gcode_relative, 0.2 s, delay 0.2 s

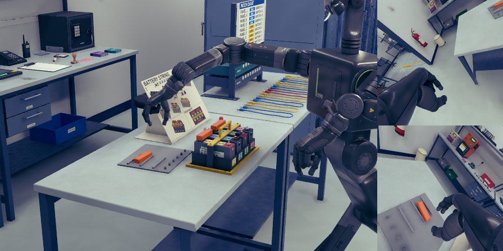R 611 -340 156, 0 1 -100, 96 -28 0, 40, tips 15 19 125, 24 74 126, 7 75 125, -10 40 66, -21 39 59. L 366 371 201, 0 0 -100, -99 17 0, 6, tips 16 -32 124, 16 -62 126, 6 -43 74, -10 -40 66, -22 -39 59. Base. Camera 1124 1567 792, -30 -90 -31, -95 32 0

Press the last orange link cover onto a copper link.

T1 G91 G1 X20.0 Y1.8 Z-1.6 A-0.2 B-0.3 C-10.7 S40.2
T2 G91 G1 X0.7 Y0.8 Z-0.5 A0.0 B0.0 C0.0 S6.2
